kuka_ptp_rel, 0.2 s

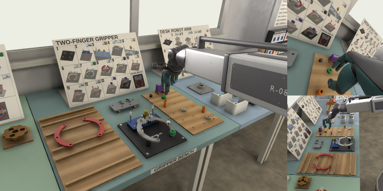R joints 10 80 174 -13 -45 24, 791 -140 66, 1 2 -100, 89 -45 0, 32, tips 15 24 122, 24 71 123, 6 71 122, -9 31 79, -18 32 70. Torso joints 637. Base. Camera 83 401 510, 75 -45 -48, -49 -87 5

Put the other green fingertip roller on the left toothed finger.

PTP_REL {A1 -1.09, A2 -0.47, A3 25.0, A4 -7.91, A5 -3.27, A6 14.30}
GRIP(32.7)
